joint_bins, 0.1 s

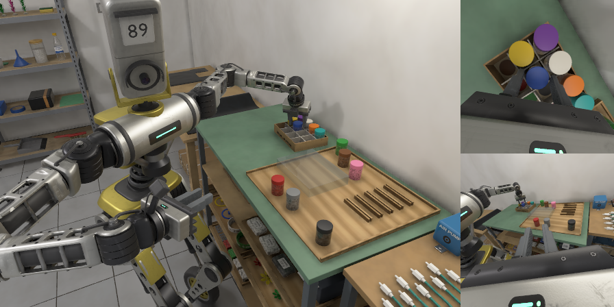R joints 73 76 -69 117 -19 52 -74, 370 -134 268, 0 98 -17, 100 0 0, 21. L joints 90 117 -96 98 -111 81 84, 181 681 66, -6 34 -94, 98 18 0, 52. Torso joints 342. Base. Camera 777 -518 705, -55 66 -51, 79 62 -5

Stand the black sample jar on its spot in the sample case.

128 128 128 128 128 128 128 48 127 126 137 133 131 139 131 141 128 128 128 128
